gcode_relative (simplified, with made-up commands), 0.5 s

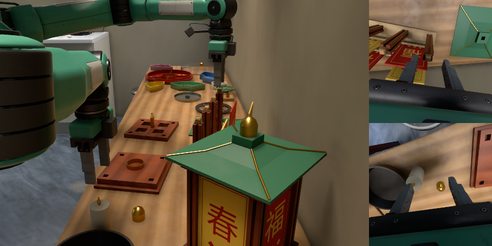R 407 -72 133, 0 0 -100, 17 99 0, 66. L 698 294 232, 1 0 -100, 29 96 0, 45. Base. Camera 582 -688 472, 1 93 -36, 100 -1 0

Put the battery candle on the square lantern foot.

T1 G91 G1 X7.1 Y-38.7 Z-18.1 A0.2 B0.0 C0.0 S66.1
T2 G91 G1 X-0.1 Y-0.6 Z0.3
